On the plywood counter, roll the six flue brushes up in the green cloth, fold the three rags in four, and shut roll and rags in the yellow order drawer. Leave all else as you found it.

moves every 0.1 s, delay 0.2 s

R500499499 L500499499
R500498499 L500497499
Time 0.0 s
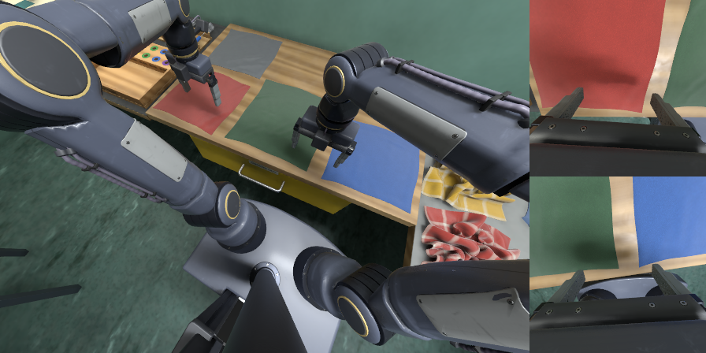C567 R537604314500600500587500451110e572526247 L454604366500600500588500452110e445528289 E530566

R500493499e500494500 L500493499e500494500
R500486499e500486500 L500486499e500486500
R500480499e500480500 L500480499e500480500
R500476498e500478499 L500475499e500478499
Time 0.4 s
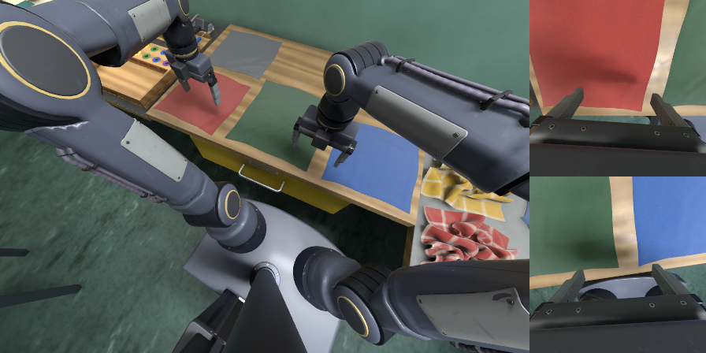C567 R537603314500600500587500451110e572526246 L454604366500600500588500452110e445528289 E530566

R501473498e501478498 L501472499e500478498
R501474499e501478499 L501473499e500478499
R500478499e500479500 L500478498e500479500
R500479499e500479500 L500479498e500479500
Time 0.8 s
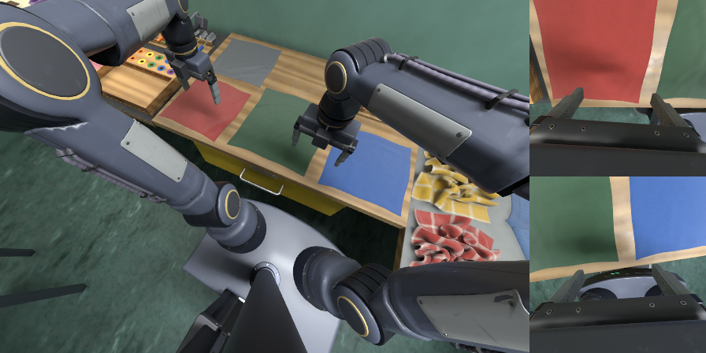C567 R537602314500600500587500451110e572526246 L454602366500600500588500452110e445528289 E530566

R500479499e500479500 L500478498e500479500
R501478499e500479500 L501477499e500479500
R500480498e500479500 L501479499e500479500
R500478498e500479499 L500479499e500479500
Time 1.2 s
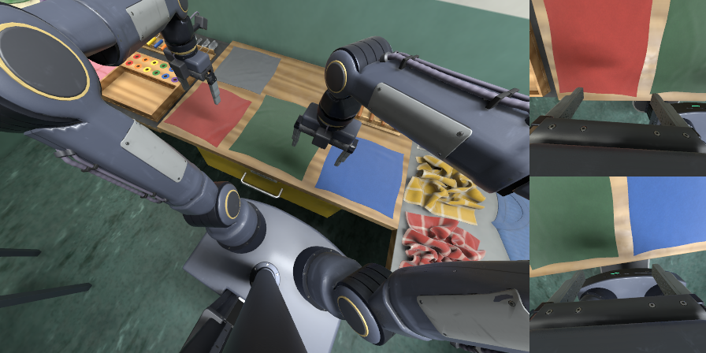C567 R537602314500600500587500451110e572526246 L454602366500600500588500452110e445528289 E530566

R500478499e500479500 L500479499e500479500
R500478499e500479500 L500478499e500479500
R500480499e500479500 L501479498e500479500
R501480499e500479500 L500479498e500479500
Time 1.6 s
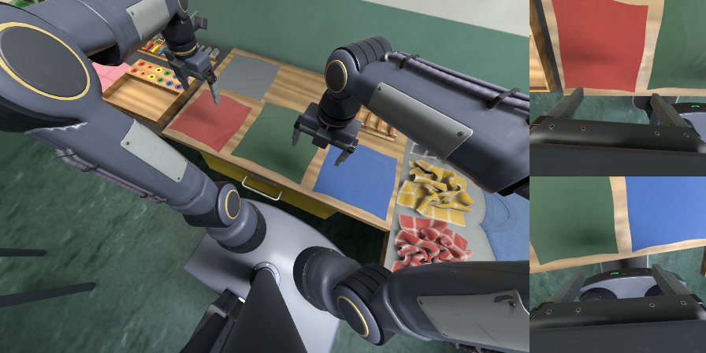C567 R537602314500600500587500451110e572526246 L454602366500600500588500452110e445528289 E530566

R501480498e500479500 L500480499e500479500
R500484498e500479501 L500483499e500479501
R500490499e500484501 L501489499e500484501
R500496499
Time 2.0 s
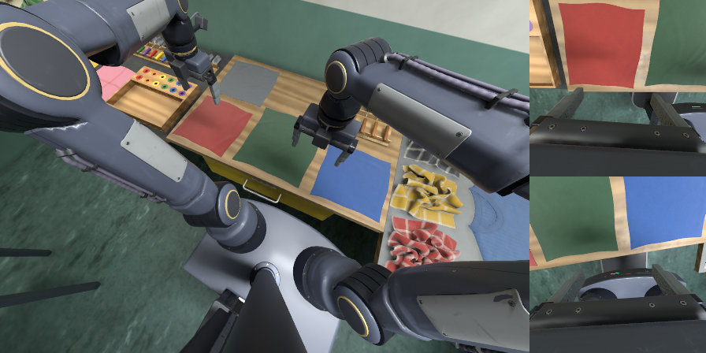C567 R537603314500600500587500451110e572526246 L454603366500600500588500452110e445528289 E530566

hold
L500499498
hold
hold
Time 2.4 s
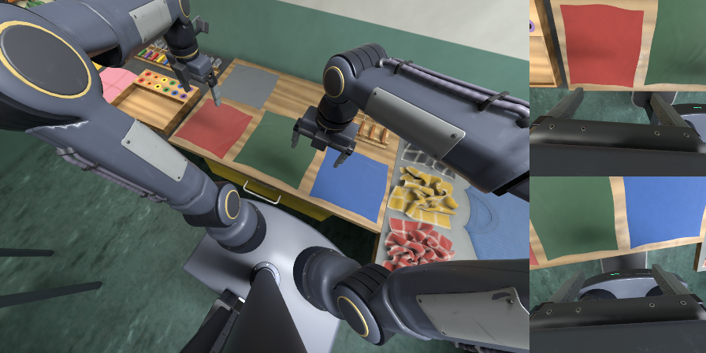C567 R537604314500600500587500451110e572526247 L454604366500600500588500452110e445528289 E530566

B500502500
B500512500
B500527500
B500542500
B500552500
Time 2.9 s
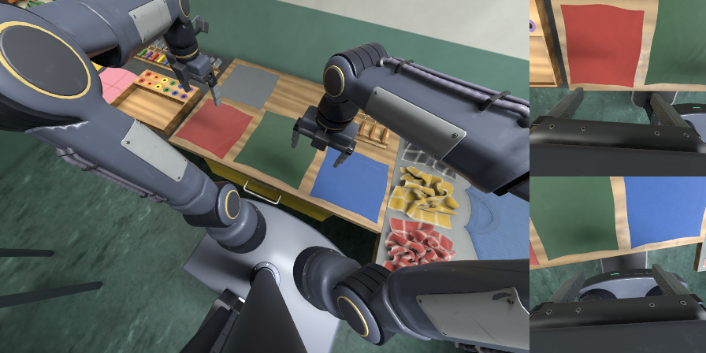C567 R536604314500600500587500451110e569526248 L453604366500600500588500452110e442528291 E530566

B500559500
B500559500
B500555500
B500545500
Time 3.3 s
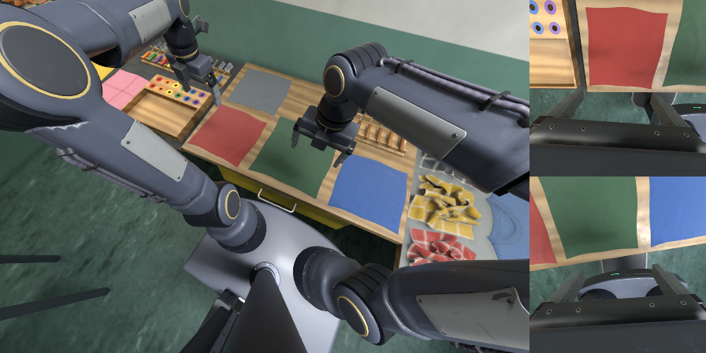C567 R537604314500600500587500452110e569526248 L454604366500600500588500452110e442528291 E530566

B500532500
B500516500
hold
hold
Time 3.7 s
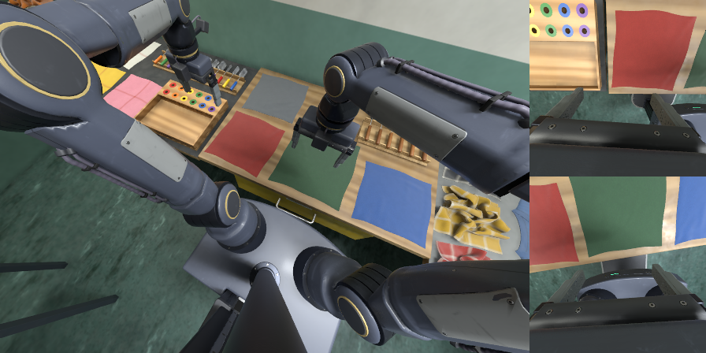C567 R537604314500600500587499452110e573526246 L454604365500600500588500452110e446528289 E530566

hold
hold
hold
hold
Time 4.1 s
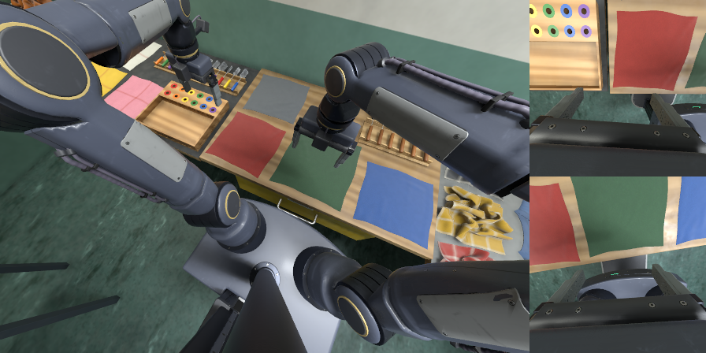C567 R537604314500600500587500451110e572526247 L454604366500600500587500452110e445528289 E530566

hold
R505501502500500500460
R510502506500500500460
R517504511500499500460
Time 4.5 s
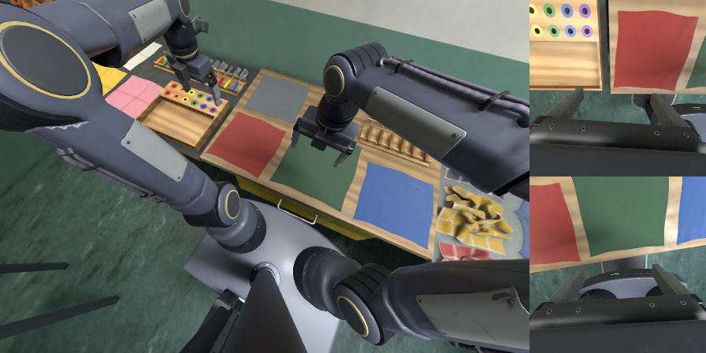C567 R537604314500600500587500452110e572526247 L454604366500600500588500452110e445528289 E530566

R522506515
R529509520500499500500
R534510524501499500460
R538511526501499500460
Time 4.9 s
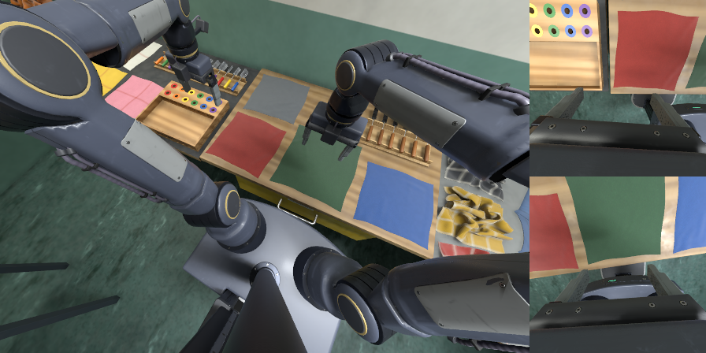C567 R546607321500600499588500453080e573527251 L454604366500600500588500452110e445528289 E530566

R538510527501498500468
R538511528
R538511528500499500500
R538510527500499500500
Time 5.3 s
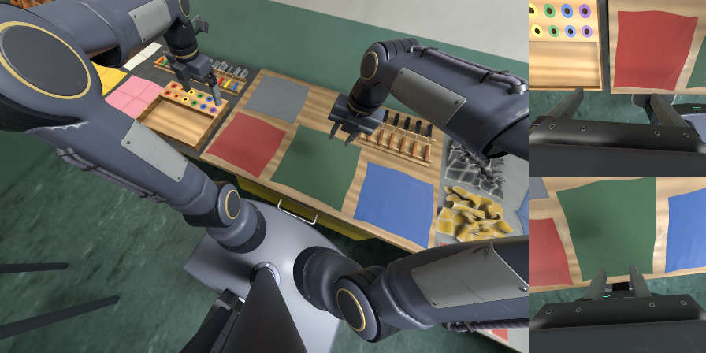C567 R562612333500600500589500455034e576531260 L454604366500600500588500452110e445528289 E530566

R539510527500498499500
R538511527
R537511527501499500500
R538511527501499500500
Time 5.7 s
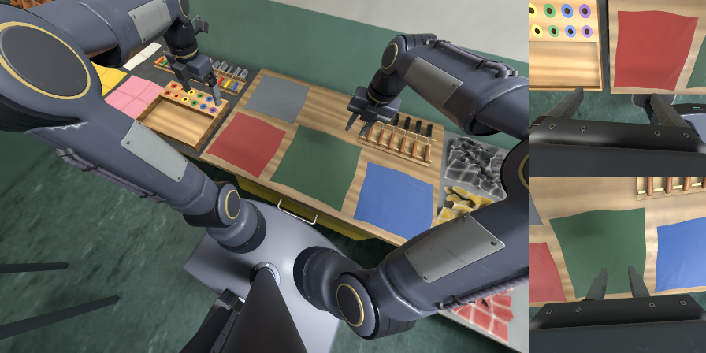C567 R577616345500600499590500456034e580536270 L454604365500600500588500452110e445528289 E530566

R539511528501498500500
R538511527
R538511527501499500500
R537513527500498500500
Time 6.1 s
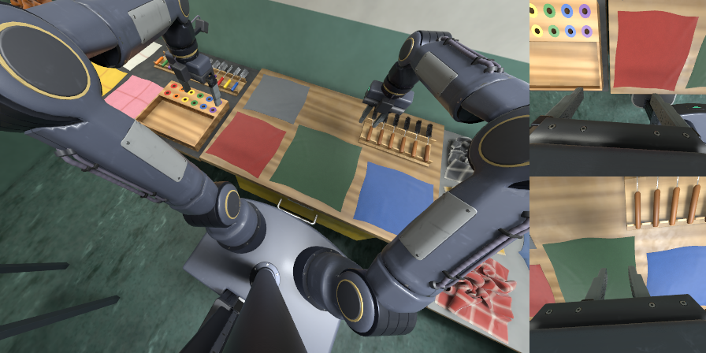C567 R593621358500600500591500458034e585546282 L454604365500600500588500452110e445528289 E530566

R535516526
R531523523
R524526518501500499500
R517526513
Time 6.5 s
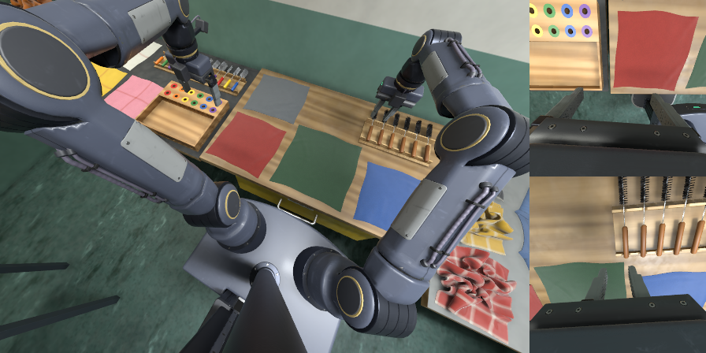C567 R608629369499600499592500460034e589561294 L454604365500600500588500452110e445528289 E530566

R511522508
R507516505
R505510503
hold
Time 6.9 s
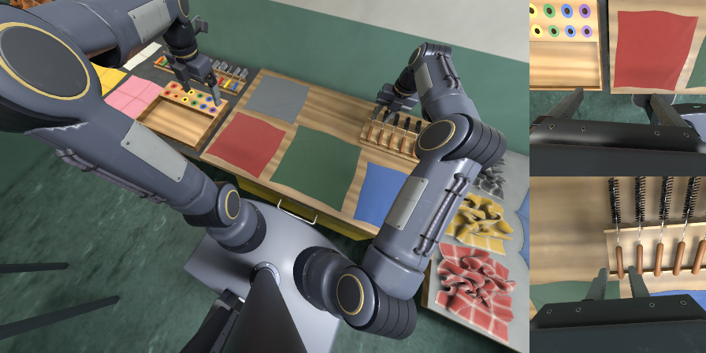C567 R613638374500600500592500460034e591570299 L454604365500600500588500452110e445528289 E530566

hold
R500499499
hold
R500500499
R501504499
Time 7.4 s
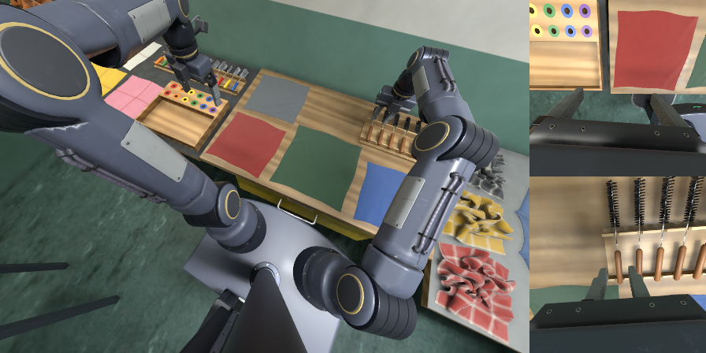C567 R614640374500600500592500460034e592572299 L454604365500600500588500452110e445528289 E530566

R502510501
R503518502500501500500
R503522502
R502524501
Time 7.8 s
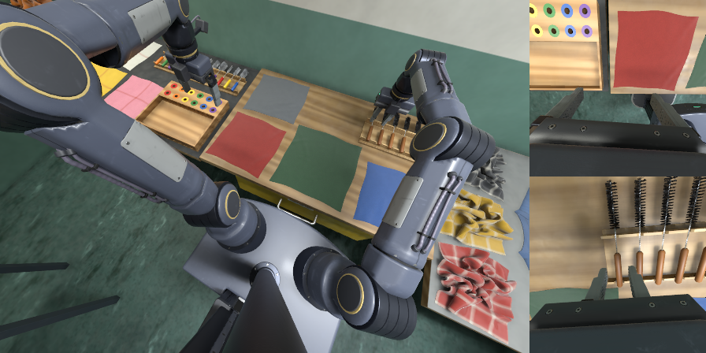C567 R614644375500600500591500459034e592574301 L454604365500600500588500452110e445528289 E530566

R501522500
R501517499
R500510499
R500504499
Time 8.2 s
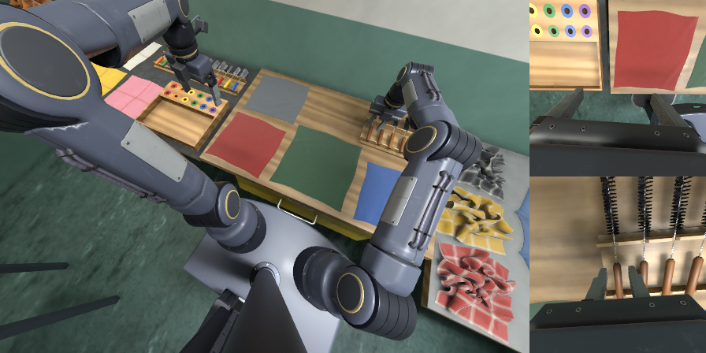C567 R615653376500600500591500459034e593578302 L454604365500600500588500452110e445528289 E530566

hold
hold
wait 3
R500498498
R500498497
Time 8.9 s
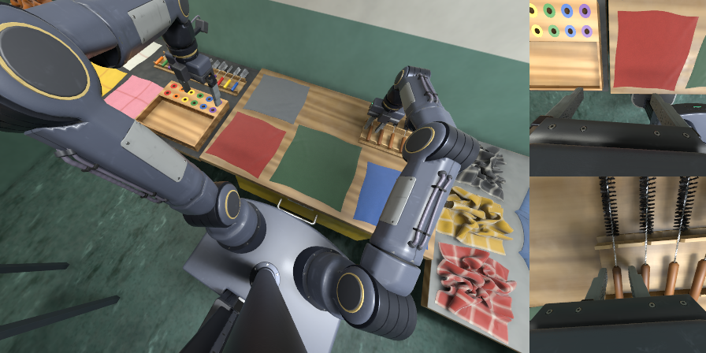C567 R615654376500600500591500459034e593579302 L454604365500600500588500452110e445528289 E530566

hold
hold
hold
R500499499500500500496
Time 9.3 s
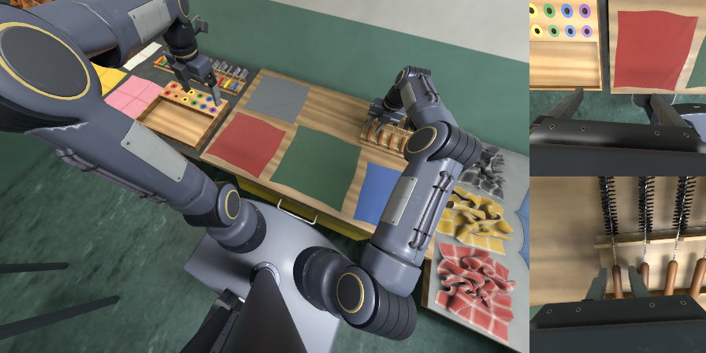C567 R615654375500600500591500459034e593578302 L454604365500600500588500452110e445528289 E530566

hold
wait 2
R500499499500500500496
hold
R500500499501500500496
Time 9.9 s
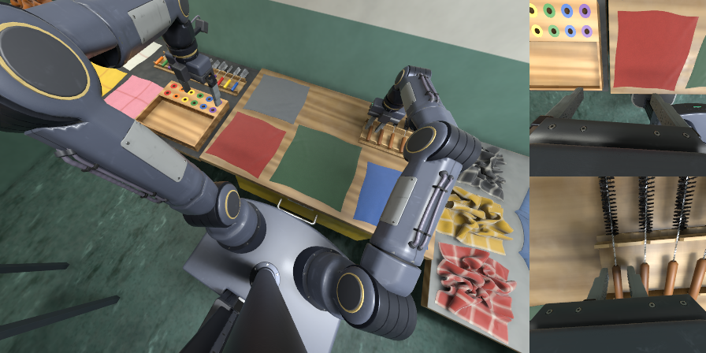C567 R615654375500600500591500459026e593578302 L454604365500600500588500452110e445528289 E530566

hold
R500499498500500500496
hold
R500499499500500500496
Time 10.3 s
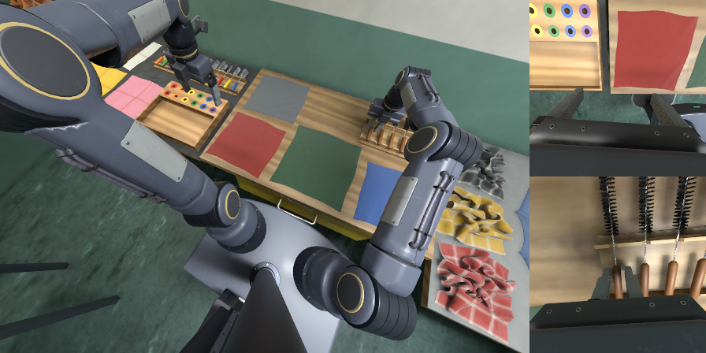C567 R615654375500600500591500459018e593578302 L454604365500600500588500452110e445528289 E530566

hold
R500499499500500500496
hold
R500500498
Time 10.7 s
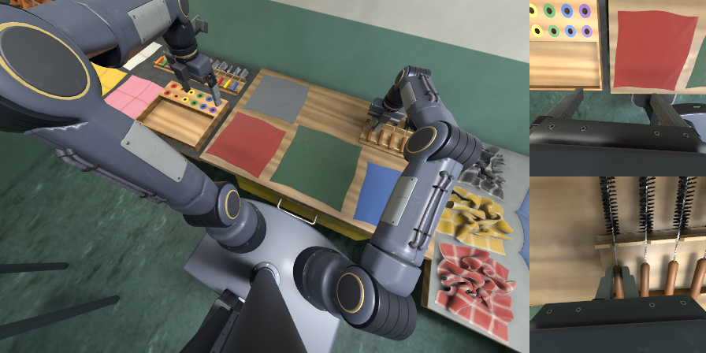C567 R615654376500600500591500459013e593578302 L454604365500600500588500452110e445528289 E530566

hold
R500500498500500500506
hold
hold
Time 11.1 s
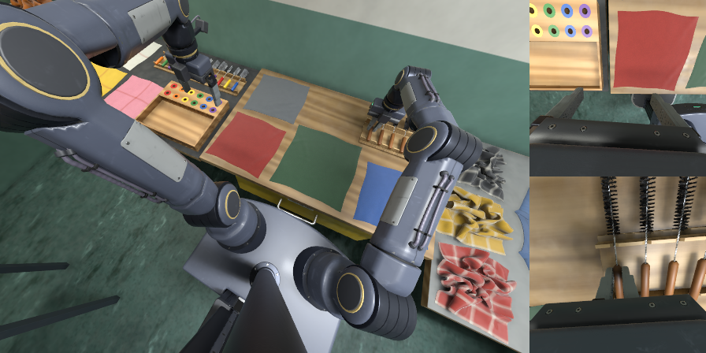C567 R615654375500600500591500459013e593578302 L454604365500600500588500452110e445528289 E530566

R500494498
R500487498
R499478498
R497475496500501500500
R492475493500504500500
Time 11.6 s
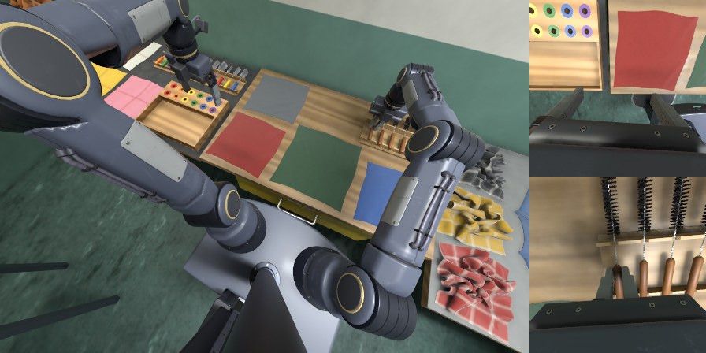C567 R615649375500600500591500459013e592576301 L454604365500600500588500452110e445528289 E530566

R486480490500508501500
R481487487500513500500
R478494486500517500500
R475499484500518500500
